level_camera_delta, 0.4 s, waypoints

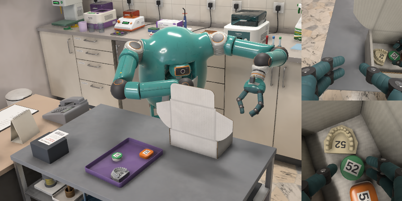R 169 812 1373, 23 91 -34, -82 0 -57, 48, tips 0 -33 146, 12 32 147, -12 32 147. L 363 689 1348, -38 74 -56, -83 0 56, 24, tips 0 21 146, 12 -20 147, -12 -20 147. Base. Camera 853, -3 41 91, 100 7 0

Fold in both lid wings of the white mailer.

R503432503500500500501t500501500i500500500m500500500 L500500500500499500499t500500500i500501500m500500500 B500500500
